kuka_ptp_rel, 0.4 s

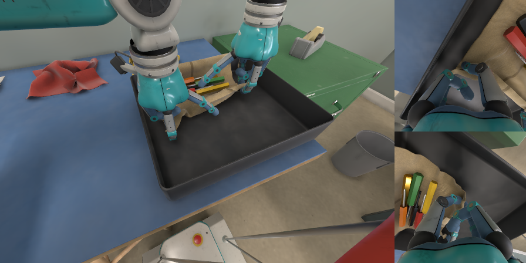R joints 49 60 -64 119 69 -84 -94, 369 -260 44, 0 0 -100, -94 34 0, 0, tips 0 -5 121, -17 0 79, 0 8 123, -98 0 107. L joints 69 4 -78 81 -115 85 79, 353 -71 18, 1 0 -100, 98 -18 1, 22, tips 0 12 124, -17 0 79, 0 -23 124, -97 0 107. Torso joints 467. Base. Head -26 52. Camera 145 -33 254, 56 -27 -78, -44 -90 0

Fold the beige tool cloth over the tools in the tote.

R: PTP_REL {A1 0.00, A2 -0.01, A3 -0.01, A4 -0.05, A5 0.01, A6 0.02, A7 -0.04}
L: PTP_REL {A1 0.03, A2 -0.04, A3 0.00, A4 -0.18, A5 0.04, A6 -0.05, A7 -0.13}
L: GRIP(13.6)
L: SET_thumb({thumb_x 0.0, thumb_y -3.9, thumb_z -1.2})
